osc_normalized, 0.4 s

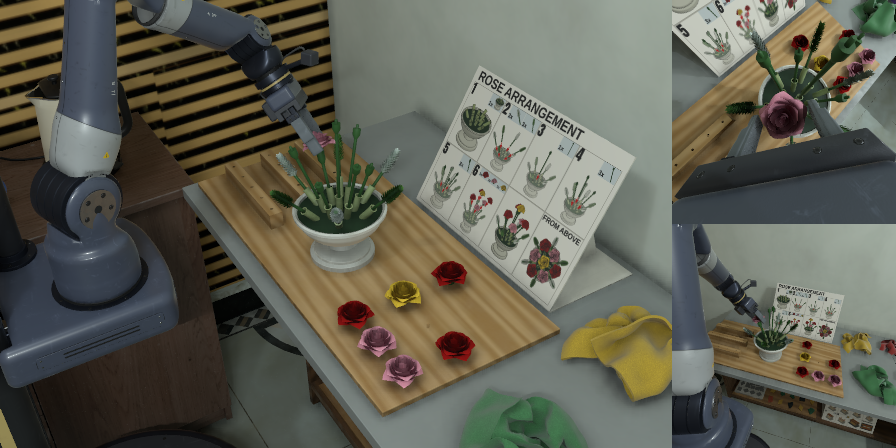R 500 20 1042, 31 -49 -81, -50 -81 30, 68. Base. Camera -77 -1223 1841, 35 73 -58, 88 -47 -6

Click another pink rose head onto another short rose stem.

[-0.123, 0.049, 0.409, 0.002, -0.002, -0.033, -0.38, 0.000, 0.000, 0.000]
